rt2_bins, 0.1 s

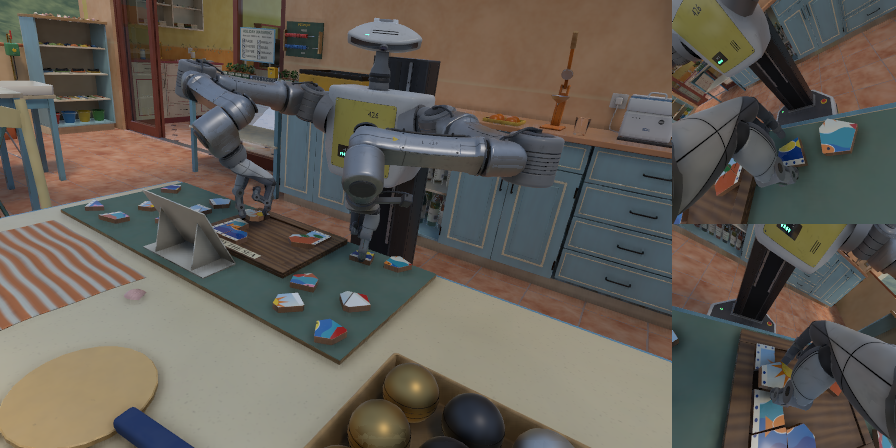R 532 -41 53, 4 -3 -100, -90 44 -4, 26, tips 14 21 134, 16 77 135, 7 48 68, -11 47 60. L 485 262 39, -2 -1 -100, 88 47 -2, 33, tips 13 -17 134, 16 -85 135, 7 -47 80, -11 -43 71. Base. Camera 1250 690 444, -77 -52 -37, -58 81 8

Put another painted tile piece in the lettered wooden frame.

0 128 128 128 127 126 128 228 128 128 128 128 128 128 128 128 128 128 128 128 128 128 126 128 128 128 173 128 128 128 128 128 128 128 128 128 128 128 128 128 128 128
